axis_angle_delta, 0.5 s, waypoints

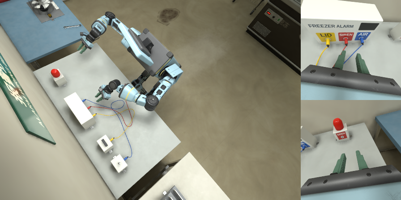R 547 -420 994, 82 -2 -57, -2 -100 1, 32. L 673 26 938, 69 -22 -68, -32 -95 -1, 32. Base. Camera 846 630 2186, -37 -24 -90, -75 64 13

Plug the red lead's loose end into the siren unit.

right position: 0.0 0.0 0.0; rotation: 0.12 0.31 -0.94 0.1
left position: -9.7 1.5 -0.2; rotation: -0.01 0.01 -1.00 35.0
base: 0.0 0.0 0.0
